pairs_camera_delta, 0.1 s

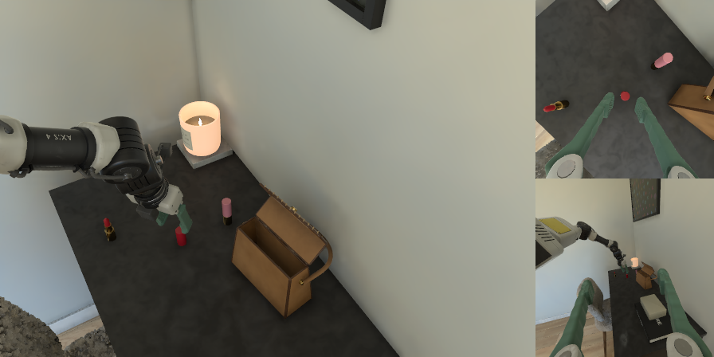R 94 377 354, -34 -63 70, 94 -26 22, 124. L -205 92 1111, 10 44 89, 93 27 -24, 43. Camera 959, 2 -70 -72

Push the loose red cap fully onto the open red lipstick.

R: position x=+0 y=+0 z=+1 | L: position x=+3 y=+13 z=+24 rotation rx=-0.4 ry=-0.1 rz=+0.0 grip=-5
